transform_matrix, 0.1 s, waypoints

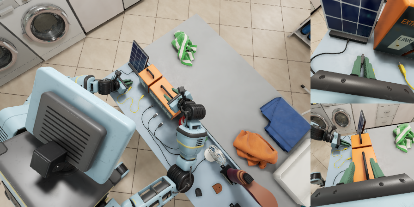R 653 -48 854, 17 75 -65, 99 -13 11, 44. L 594 226 657, 73 -11 -67, -14 -99 0, 10. Base. Camera 371 -185 1685, 22 18 -96, 69 -72 2
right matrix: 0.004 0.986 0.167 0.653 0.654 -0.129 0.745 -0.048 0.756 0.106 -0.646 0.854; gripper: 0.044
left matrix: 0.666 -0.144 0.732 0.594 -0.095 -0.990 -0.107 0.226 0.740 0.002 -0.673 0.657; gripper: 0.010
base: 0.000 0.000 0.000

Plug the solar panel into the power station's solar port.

right matrix: 0.003 0.986 0.168 0.657 0.643 -0.131 0.754 -0.044 0.766 0.106 -0.635 0.846; gripper: 0.038
left matrix: 0.667 -0.143 0.731 0.593 -0.095 -0.990 -0.107 0.225 0.739 0.002 -0.673 0.667; gripper: 0.000
